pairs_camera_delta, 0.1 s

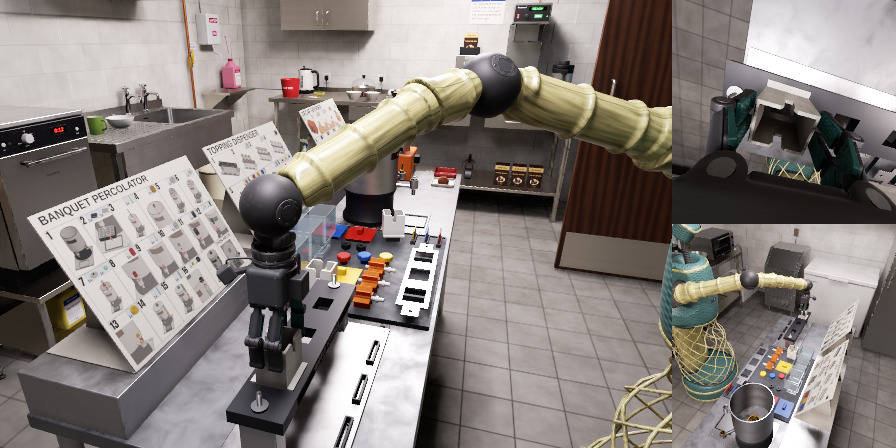R -91 188 719, 0 93 37, 29 -36 89, 78. Base. Camera 614, 0 -93 -38

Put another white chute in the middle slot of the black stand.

position x=+0 y=-6 z=-2 | base forward=+0 left=+0 turn_left=+0.0
